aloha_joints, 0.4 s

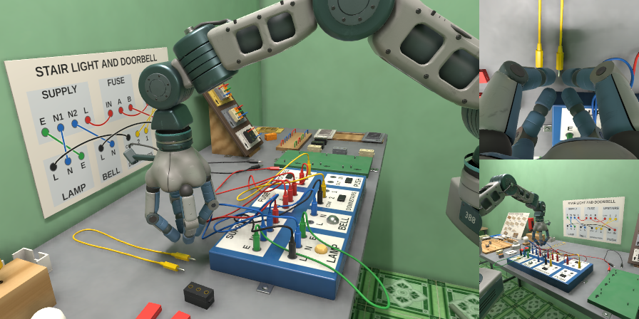R joints -24 48 49 69 0 63 144, 659 -128 66, -1 0 -100, -98 -21 1, 18, tips 0 -19 157, 18 0 157, 0 18 157, -18 0 157. Torso joints 572. Base. Camera 651 449 396, -16 -93 -33, -98 18 -5
[-0.418, 0.830, 0.849, 1.209, -0.001, 1.094, 2.519, 0.11, 0.000, -0.019, 0.157, 0.018, 0.000, 0.157, 0.000, 0.018, 0.157, -0.018, 0.000, 0.157, 0.572, 0.000, 0.000, 0.000]

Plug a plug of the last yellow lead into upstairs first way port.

[-0.353, 0.757, 0.921, 1.123, -0.019, 1.166, 2.544, 0.13, 0.000, -0.020, 0.158, 0.020, 0.000, 0.157, 0.000, 0.020, 0.158, -0.020, 0.000, 0.158, 0.572, 0.000, 0.000, 0.000]
